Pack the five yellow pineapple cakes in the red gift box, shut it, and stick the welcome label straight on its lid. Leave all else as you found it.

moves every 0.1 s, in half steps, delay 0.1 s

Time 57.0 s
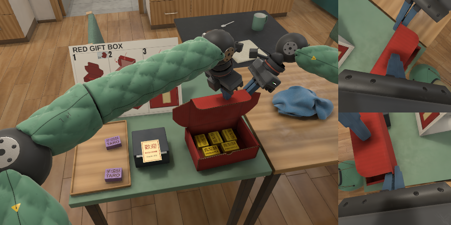C545 R559650416443582490482499598003e685620339 L544640403528594520556501417000e433591308

L497548508e513532520
L498538511
R500496500498504499500 L499512504
L501480491
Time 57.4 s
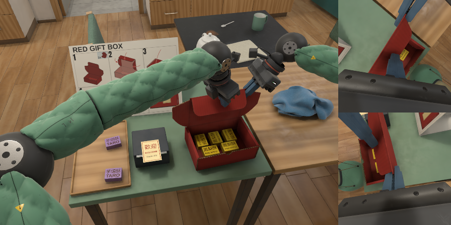C545 R559650416443582491482499598003e685620339 L543647405528594520556501417000e433593309

L493448486498504499500
L477422485501512498500e492488490
L451424491502518497500e478496486
L429434499501520496500e469508485
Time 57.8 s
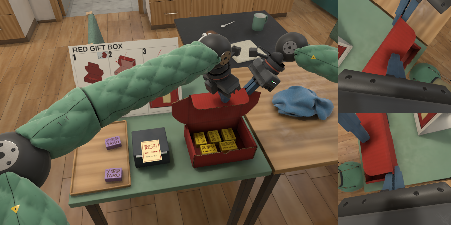C545 R559650417443582491484500599002e685620339 L541637403530594518552500414000e429590306

L410460505501520496500
L405486507501520496500
L400504506502520497534e454548486
L397514507502520497500e457546486
